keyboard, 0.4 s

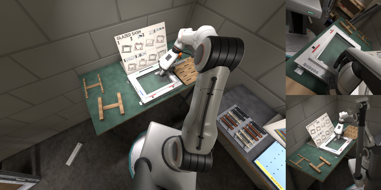R 203 662 566, 18 98 10, -85 21 -48, 19, tips 24 38 154, 24 95 156, 9 62 105, -14 57 94, -30 55 85. Base. Camera 698, 0 87 48, 100 0 0

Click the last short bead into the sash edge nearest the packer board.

> x14 thumb 1 12 1 index 2 -11 1
